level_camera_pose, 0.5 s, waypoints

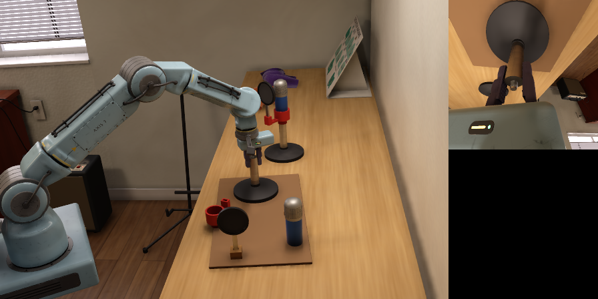R 3 739 1433, 0 100 1, -96 0 -29, 25. Base. Camera 851, -4 43 90, 100 10 0
R501685608500600501404500471025 B500500500

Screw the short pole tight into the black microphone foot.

R502685611500600501435499576013
